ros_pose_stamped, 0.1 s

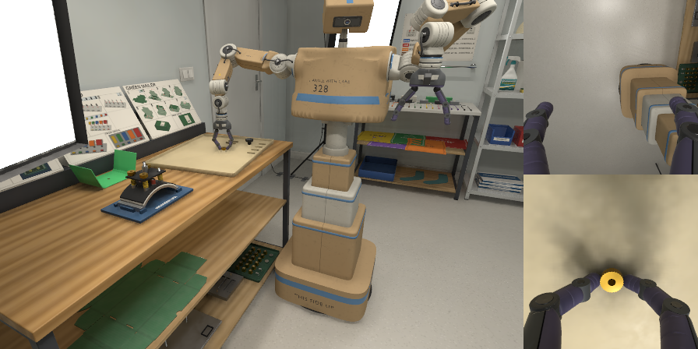R 157 -555 21, 0 -1 -100, -33 94 -1, 23, tips 0 -19 147, 0 21 147. L 389 332 284, 0 0 -100, 0 -100 0, 126, tips 0 75 146, 0 -74 147. Base. Camera 1436 296 485, -83 -41 -38, -43 90 -2
right_pose: {position: {x: 0.1569, y: -0.5547, z: 0.0210}, orientation: {x: -0.169, y: 0.986, z: -0.004, w: 0.000}}
right_gripper: {position: 0.0234}
right_thumb: {thumb_x: 0.0000, thumb_y: -0.0192, thumb_z: 0.1465}
right_index: {index_x: 0.0000, index_y: 0.0209, index_z: 0.1466}
left_pose: {position: {x: 0.3888, y: 0.3322, z: 0.2844}, orientation: {x: 1.000, y: 0.000, z: -0.001, w: 0.000}}
left_gripper: {position: 0.1261}
left_thumb: {thumb_x: 0.0000, thumb_y: 0.0746, thumb_z: 0.1460}
left_index: {index_x: 0.0000, index_y: -0.0740, index_z: 0.1466}
base: {forward: 0.0000, left: 0.0000, turn_left: 0.000}

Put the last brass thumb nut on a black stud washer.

right_pose: {position: {x: 0.1564, y: -0.5541, z: 0.0202}, orientation: {x: -0.169, y: 0.986, z: -0.002, w: -0.001}}
right_gripper: {position: 0.0073}
right_thumb: {thumb_x: 0.0000, thumb_y: -0.0118, thumb_z: 0.1435}
right_index: {index_x: 0.0000, index_y: 0.0104, index_z: 0.1430}
left_pose: {position: {x: 0.3889, y: 0.3321, z: 0.2844}, orientation: {x: 1.000, y: 0.000, z: -0.001, w: 0.000}}
